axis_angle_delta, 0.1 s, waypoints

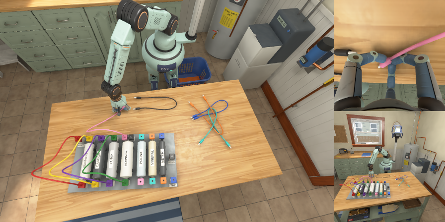R 376 -353 3, -3 3 -100, -50 -87 -1, 9, tips 0 -15 132, 9 8 131, -5 9 130. Base. Camera 884 -197 937, -42 12 -90, 19 98 4

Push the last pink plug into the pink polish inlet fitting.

position: 0.0 0.0 0.7; rotation: -0.85 -0.52 -0.03 0.4; gripper: 0.0; thumb: 0.0 1.2 -0.7; index: -1.2 -0.9 -1.0; middle: 0.8 -1.1 -0.8
base: 0.0 -0.1 0.0
